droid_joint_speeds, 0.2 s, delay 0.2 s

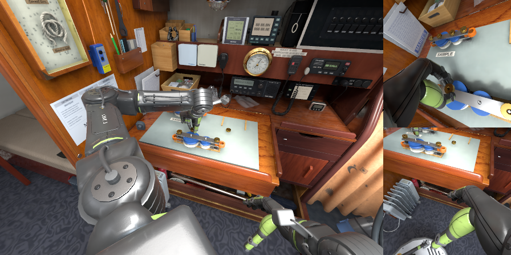R joints 24 -7 -44 119 -146 101 -145, 281 141 64, -42 30 -86, 73 67 -12, 96, tips 15 -12 123, 21 106 124, 4 106 125, -13 107 122, -28 104 102. L joints 95 93 -98 118 53 -98 105, 345 537 93, 0 0 -100, -14 -99 0, 17, tips 15 -29 125, 24 -60 125, 6 -63 125, -10 -43 56, -22 -42 51. Torso joints 347. Base. Head 59 38. Camera 64 78 527, 40 67 -62, 86 -51 0

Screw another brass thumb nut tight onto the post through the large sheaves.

[0.00, 0.00, 0.00, 0.00, 0.00, 0.00, 0.00, 0.00, 0.000, 0.000, 0.000, 0.000, 0.000, 0.000, 0.000, 0.000, 0.000, 0.000, 0.000, 0.000, 0.000, 0.000, 0.000, 0.00, 0.00, 0.00, 0.00, 0.00, 0.00, 0.00, 0.97, -0.001, 0.019, 0.001, 0.006, -0.013, 0.000, 0.003, -0.013, 0.001, 0.000, 0.000, 0.000, 0.000, 0.000, 0.000, 0.000, 0.000, 0.000, 0.00, 0.00, 0.00]
